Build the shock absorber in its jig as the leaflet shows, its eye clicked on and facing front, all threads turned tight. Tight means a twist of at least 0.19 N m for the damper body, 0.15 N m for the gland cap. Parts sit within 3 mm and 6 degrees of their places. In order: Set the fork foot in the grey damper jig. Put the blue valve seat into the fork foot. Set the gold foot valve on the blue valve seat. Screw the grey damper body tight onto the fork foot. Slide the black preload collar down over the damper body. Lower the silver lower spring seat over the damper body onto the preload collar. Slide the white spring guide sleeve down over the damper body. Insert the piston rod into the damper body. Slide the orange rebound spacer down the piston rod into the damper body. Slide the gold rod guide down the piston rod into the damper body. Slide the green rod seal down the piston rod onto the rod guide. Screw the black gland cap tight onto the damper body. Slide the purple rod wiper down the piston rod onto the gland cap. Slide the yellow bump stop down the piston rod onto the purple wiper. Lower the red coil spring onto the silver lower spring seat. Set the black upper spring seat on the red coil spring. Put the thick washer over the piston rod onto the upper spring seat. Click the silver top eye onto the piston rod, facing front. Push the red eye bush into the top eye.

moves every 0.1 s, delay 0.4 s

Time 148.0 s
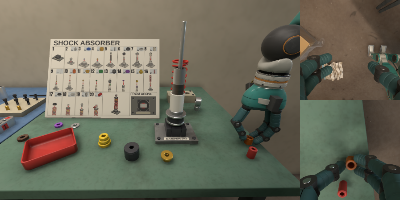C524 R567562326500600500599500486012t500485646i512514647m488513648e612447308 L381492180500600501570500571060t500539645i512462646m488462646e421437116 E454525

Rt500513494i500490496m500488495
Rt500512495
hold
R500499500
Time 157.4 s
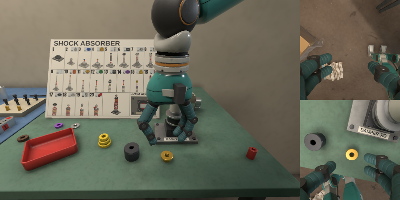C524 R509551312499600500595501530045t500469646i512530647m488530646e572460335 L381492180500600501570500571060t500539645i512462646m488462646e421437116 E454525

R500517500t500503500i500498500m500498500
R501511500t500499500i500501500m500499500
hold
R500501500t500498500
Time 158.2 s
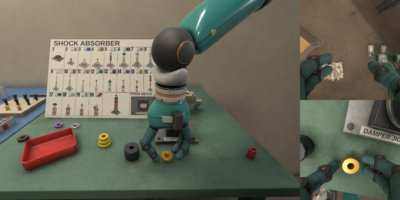C524 R509564312500600500596500529038t500472645i512528646m488527646e568467337 L381492180500600501570500571060t500539645i512462646m488462646e421437116 E454525

Rm500496500
Rt500505500i500495500m500496500
Rt500505500i500495500m500496500
Rt500505500i500495500m500496500
Rt500505500i500495500m500496500
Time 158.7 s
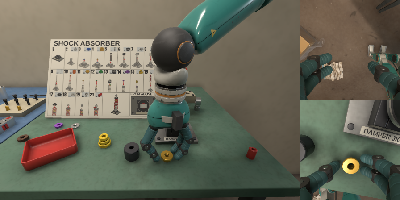C524 R509564312500600500596500530032t500475645i512525646m488524646e568467337 L381492180500600501570500571060t500539645i512462646m488462646e421437116 E454525

Rt500499500i500495500m500501500
Rt500503498i500498499m500498499
Rt500509497i500495498m500494498
Rt500511496i500495498m500493498
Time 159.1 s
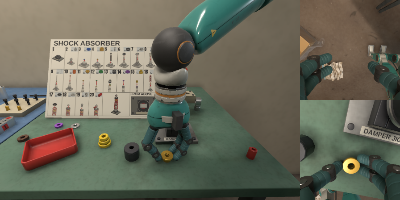C524 R509564312500600500596500530024t500480646i512520647m488521647e568467337 L381492180500600501570500571060t500539645i512462646m488462646e421437116 E454525

Ri500494498
Rt500508497m500493498
hold
hold
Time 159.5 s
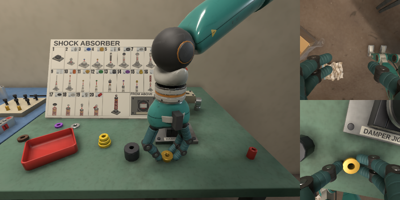C524 R509564312500600500596500529022t500481645i512519647m488520646e568467337 L381492180500600501570500571060t500539645i512462646m488462646e421437116 E454525

R500494500
R500485500
R500472501
R501461503
R502453504
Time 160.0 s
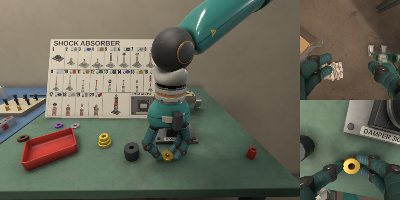C524 R509563312500600500596500529021t500481645i512519646m488520646e568467337 L381492180500600501570500571060t500539645i512462646m488462646e421437116 E454525

R503449504t500509497i500493497m500492498
R503447505t500510497i500492497m500491498
R503447505t500511496i500491497m500490497
R503447506t500512496e516478489
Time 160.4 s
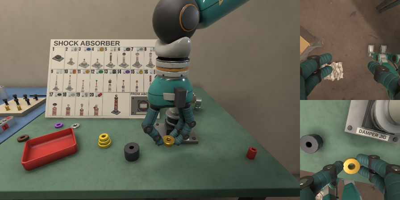C524 R509552313500600500596500530021t500481645i512519646m488520646e572461335 L381492180500600501570500571060t500539645i512462646m488462646e421437116 E454525

R504447507e515480489
R505447508e514484488
R506448509e513486489
R507449511
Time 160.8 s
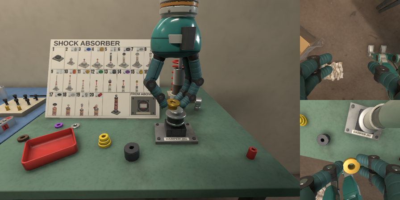C524 R511526315500600500595500530021t500481645i512518646m488520646e580450331 L381492180500600501570500571060t500539645i512462646m488462646e421437116 E454525

R508449513500501500500
R510451515
R512456518
R517469525500500499500
